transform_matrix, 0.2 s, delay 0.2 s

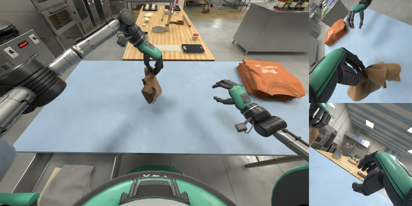R 461 -302 963, 72 32 -62, 59 18 79, 41, tips 15 19 125, 21 74 126, 4 75 126, -12 75 122, -27 77 110. L 542 7 1022, 0 0 -100, 13 99 0, 1, tips 16 -43 123, 21 -59 125, 4 -57 125, -13 -53 122, -28 -54 109. Base. Head 0 48. Camera 113 0 1333, 61 0 -80, 0 -100 0
right matrix: -0.366 0.591 0.719 0.461 0.929 0.184 0.322 -0.302 0.058 0.785 -0.617 0.963; gripper: 0.041; thumb: 0.015 0.019 0.125; index: 0.021 0.074 0.126; middle: 0.004 0.075 0.126; ring: -0.012 0.075 0.122; little: -0.027 0.077 0.110
left matrix: -0.992 0.129 -0.003 0.542 0.129 0.992 -0.004 0.007 0.003 -0.005 -1.000 1.022; gripper: 0.001; thumb: 0.016 -0.043 0.123; index: 0.021 -0.059 0.125; middle: 0.004 -0.057 0.125; ring: -0.013 -0.053 0.122; little: -0.028 -0.054 0.109
base: 0.000 0.000 0.000
head: 0.000 0.838

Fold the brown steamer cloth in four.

right matrix: -0.357 0.600 0.716 0.461 0.929 0.148 0.340 -0.296 0.098 0.786 -0.610 0.962; thumb: 0.015 0.019 0.124; ring: -0.013 0.076 0.122
left matrix: -0.992 0.129 -0.003 0.543 0.129 0.992 -0.004 0.007 0.002 -0.005 -1.000 1.024; gripper: 0.000; thumb: 0.017 -0.054 0.118; index: 0.020 -0.049 0.122; middle: 0.004 -0.054 0.124
